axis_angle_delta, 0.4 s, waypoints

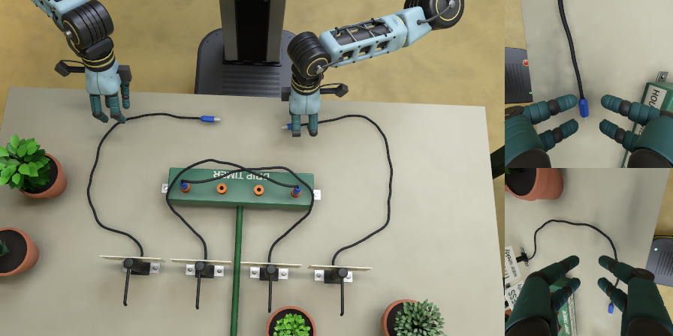R 470 -274 117, 34 0 -94, -94 0 -34, 26, tips 19 -21 131, 19 21 131, -19 21 131, -19 -21 131. L 448 132 30, 25 3 -97, 96 7 25, 26, tips 18 21 109, 19 -21 109, -19 -21 109, -19 21 109. Camera 862 32 1058, -28 -1 -96, -4 100 0

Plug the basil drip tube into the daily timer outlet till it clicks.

right position: 0.1 0.0 -0.1; rotation: -0.91 0.31 -0.27 0.2; thumb: 0.0 0.0 0.0; index: 0.0 0.0 0.0; middle: 0.0 -0.1 0.0; ring: 0.0 0.1 0.0
left position: 0.0 0.2 -0.1; rotation: -0.17 -0.13 0.98 0.3; gripper: 2.6; thumb: 0.0 0.0 0.0; index: 0.0 0.0 0.0; middle: 0.0 0.0 0.0; ring: 0.0 -0.1 0.0
